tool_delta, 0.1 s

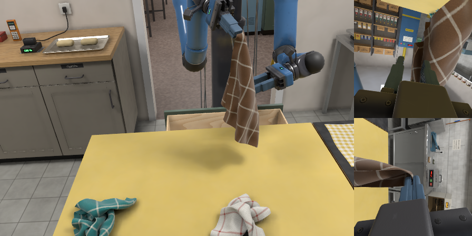R 147 296 899, 42 40 -81, 19 -92 -36, 3. L 223 510 965, -95 22 -25, 25 0 -97, 34. Base. Camera 1547, -4 54 84, 100 7 0

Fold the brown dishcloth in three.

R500500500500500500502 L502501513500500500497 B500500500
